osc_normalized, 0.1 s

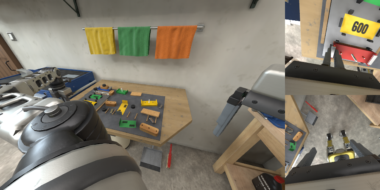R 278 29 281, 0 0 -100, 0 -100 0, 110. L -37 745 52, 0 0 -100, 66 -75 0, 11. Base. Head 56 32. Camera 90 74 433, 47 70 -54, 83 -56 0

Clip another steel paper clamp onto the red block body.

[0.000, 0.000, 0.000, 0.000, 0.000, 0.000, -1.00, -0.001, 0.000, 0.005, 0.000, 0.000, 0.000, 1.00, 0.000, 0.000, 0.000, 0.000, 0.000]
